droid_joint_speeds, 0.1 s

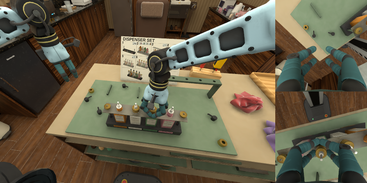R joints 145 2 -138 106 -21 56 153, 367 -18 165, -16 3 -99, 22 97 -1, 0, tips 18 -9 126, 19 3 124, -19 21 131, -19 -21 131. L joints 124 68 -106 100 -75 104 -98, 446 347 259, 0 0 -100, -65 -76 0, 23, tips 19 19 131, 19 -20 131, -19 -20 131, -19 20 131. Torso joints 699. Base. Camera 132 12 547, 66 9 -74, 13 -99 0

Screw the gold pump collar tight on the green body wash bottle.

[-0.04, 0.04, 0.03, -0.01, -0.10, 0.06, -0.21, 0.96, 0.000, -0.090, 0.020, 0.000, 0.110, 0.040, 0.000, 0.110, 0.050, 0.000, -0.110, 0.050, 0.00, 0.00, 0.00, 0.00, 0.00, 0.00, 0.00, 0.80, 0.000, 0.000, 0.000, 0.000, 0.000, 0.000, 0.000, 0.000, 0.000, 0.000, 0.000, 0.000, 0.000, 0.000, 0.000, 0.00]
